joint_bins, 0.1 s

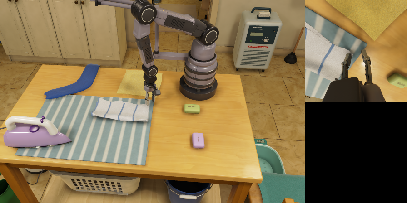R joints 57 57 134 0 -11 77, 158 -246 32, 0 0 -100, -72 69 0, 29. Camera 1193 -132 985, -73 -7 -68, -9 100 0

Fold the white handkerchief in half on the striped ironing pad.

128 116 134 128 134 128 138
